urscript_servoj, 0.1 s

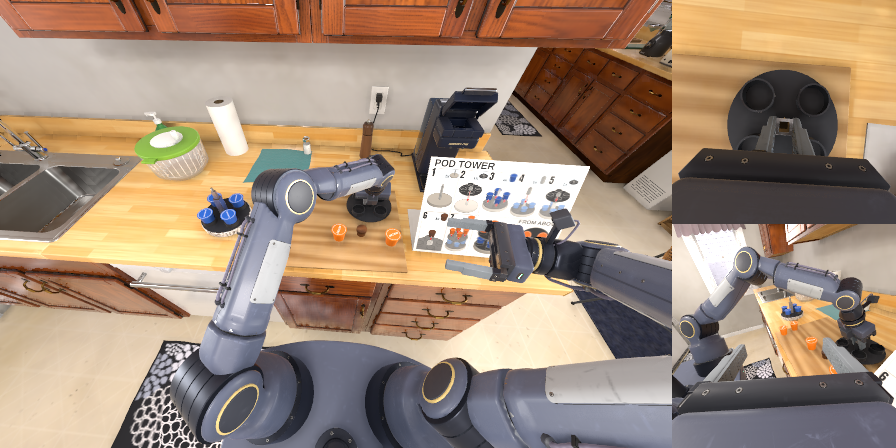R joints 33 0 -6 119 54 92 52, 333 -218 1162, 26 95 -18, 96 -28 -7, 110. L joints -26 66 8 56 -45 54 50, 649 -74 957, 39 0 -92, 0 -100 0, 21. Torso joints 539. Base. Camera 50 4 1548, 63 5 -77, 8 -100 0
servoj([0.5823, 0.0076, -0.1067, 2.0780, 0.9408, 1.6098, 0.9080]) # right
rq_move(0) # right
servoj([-0.4530, 1.1523, 0.1380, 0.9751, -0.7771, 0.9495, 0.8713]) # left
rq_move(205) # left
set_torso([0.539])
set_base([0.000, 0.000, 0.0000])

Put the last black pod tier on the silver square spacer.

servoj([0.5821, 0.0061, -0.1066, 2.0795, 0.9407, 1.6092, 0.9078]) # right
servoj([-0.4338, 1.0374, 0.1477, 1.0482, -0.7578, 0.9796, 0.8369]) # left
rq_move(219) # left
